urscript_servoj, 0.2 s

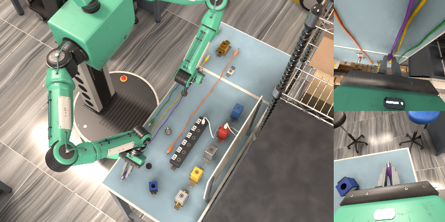R joints 92 53 -126 116 59 -100 -20, 470 -423 38, -1 -69 -72, -100 0 1, 13. L joints 96 18 -129 109 83 -97 1, 473 208 40, 0 69 -73, -100 1 0, 13. Torso joints 629. Base. Camera 953 -734 1759, -26 35 -90, 84 55 -3
servoj([1.6108, 0.9222, -2.2007, 2.0187, 1.0298, -1.7404, -0.3553]) # right
rq_move(224) # right
servoj([1.6732, 0.3216, -2.2452, 1.9017, 1.4506, -1.6923, 0.0093]) # left
rq_move(224) # left
set_torso([0.629])
set_base([0.000, 0.000, 0.0000])

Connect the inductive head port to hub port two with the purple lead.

servoj([1.7169, 0.9801, -2.1699, 2.0719, 1.1131, -1.7599, -0.4231]) # right
rq_move(255) # right
servoj([1.7642, 0.3817, -2.1925, 1.9684, 1.5093, -1.6958, -0.0270]) # left
rq_move(254) # left
set_torso([0.630])
set_base([0.000, 0.000, -0.0001])
